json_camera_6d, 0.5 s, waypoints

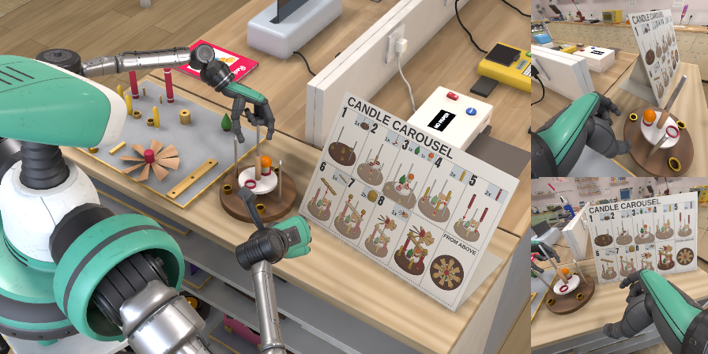R 26 111 1585, -27 13 95, 91 -29 30, 51, tips 15 1 124, 15 92 126, 6 44 74, -10 40 66, -21 39 60. L -24 -97 1841, 10 98 15, -98 12 -13, 32, tips 15 -14 124, 15 -79 126, 6 -44 74, -10 -40 66, -21 -39 59. Base. Camera 1277, -1 -74 -68
{"right": {"position": [0.026, 0.111, 1.585], "rotation": [-0.317, -0.947, 0.043, 0.909, -0.291, 0.297], "gripper": 0.051, "thumb": [0.015, 0.001, 0.124], "index": [0.015, 0.092, 0.126], "middle": [0.006, 0.044, 0.074], "ring": [-0.010, 0.040, 0.066], "little": [-0.021, 0.039, 0.060]}, "left": {"position": [-0.024, -0.097, 1.841], "rotation": [0.146, 0.131, -0.981, -0.984, 0.121, -0.130], "gripper": 0.032, "thumb": [0.015, -0.014, 0.124], "index": [0.015, -0.079, 0.126], "middle": [0.006, -0.044, 0.074], "ring": [-0.010, -0.040, 0.066], "little": [-0.021, -0.039, 0.059]}, "base": [0.000, 0.000, 0.000]}

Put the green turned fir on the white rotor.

{"right": {"position": [0.026, 0.111, 1.585], "rotation": [-0.317, -0.947, 0.043, 0.910, -0.291, 0.296], "gripper": 0.051, "thumb": [0.015, 0.001, 0.124], "index": [0.015, 0.092, 0.126], "middle": [0.006, 0.044, 0.075], "ring": [-0.010, 0.039, 0.066], "little": [-0.021, 0.039, 0.060]}, "left": {"position": [-0.111, -0.186, 1.956], "rotation": [0.549, -0.116, -0.828, -0.696, 0.485, -0.530], "gripper": 0.033, "thumb": [0.015, -0.015, 0.124], "index": [0.015, -0.080, 0.126], "middle": [0.006, -0.044, 0.074], "ring": [-0.010, -0.040, 0.065], "little": [-0.021, -0.039, 0.060]}, "base": [0.000, 0.000, 0.000]}
